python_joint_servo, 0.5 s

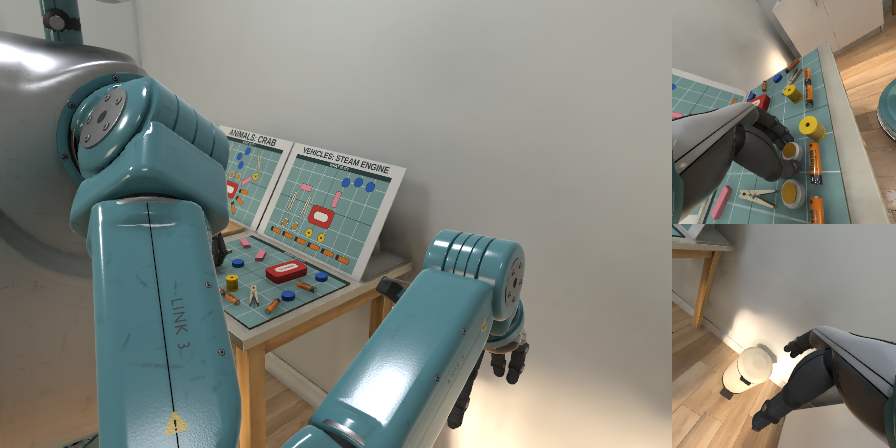R joints -28 47 43 132 57 -73 9, 351 -444 884, 0 0 -100, 100 0 0, 96, tips 15 -12 123, 21 106 124, 4 106 125. L joints 51 76 -75 110 91 -31 -38, 398 296 767, 0 0 -100, -51 86 0, 26, tips 15 -25 125, 24 -66 126, 6 -65 125. Torso joints 266. Base. Camera -80 -613 1242, 67 66 -34, 71 -70 4
right.servo_j([-0.492, 0.820, 0.757, 2.306, 1.000, -1.268, 0.150])
right.gripper.move(0.096)
right.move_thumb(0.015, -0.012, 0.123)
right.move_index(0.021, 0.106, 0.124)
right.move_middle(0.004, 0.106, 0.125)
left.servo_j([0.884, 1.325, -1.313, 1.928, 1.592, -0.544, -0.666])
left.gripper.move(0.026)
left.move_thumb(0.015, -0.025, 0.125)
left.move_index(0.024, -0.066, 0.126)
left.move_middle(0.006, -0.065, 0.125)
torso.move(0.266)
base.move(0.000, 0.000, 0.000)

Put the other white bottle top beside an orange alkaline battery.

left.servo_j([0.874, 1.314, -1.317, 1.912, 1.589, -0.532, -0.675])
left.gripper.move(0.029)
left.move_thumb(0.015, -0.024, 0.124)
left.move_index(0.024, -0.068, 0.126)
left.move_middle(0.006, -0.068, 0.125)
